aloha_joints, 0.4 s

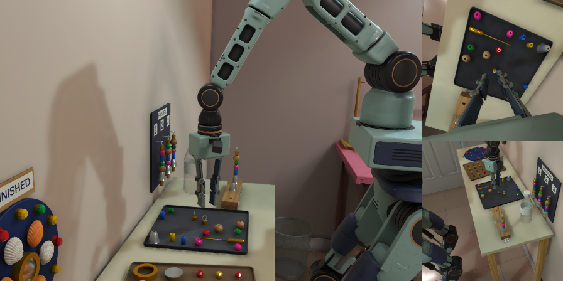R joints -20 48 -6 105 10 28 58, 495 120 82, 0 0 -100, 78 62 0, 25. Torso joints 389. Base. Camera 341 1151 499, 14 -96 -24, -99 -15 4
[-0.343, 0.835, -0.113, 1.830, 0.177, 0.491, 1.011, 0.18, 0.389, 0.000, 0.000, 0.000]

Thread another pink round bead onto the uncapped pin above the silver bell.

[-0.553, 0.895, -0.200, 1.731, 0.305, 0.546, 1.372, 0.18, 0.389, 0.000, 0.000, 0.000]
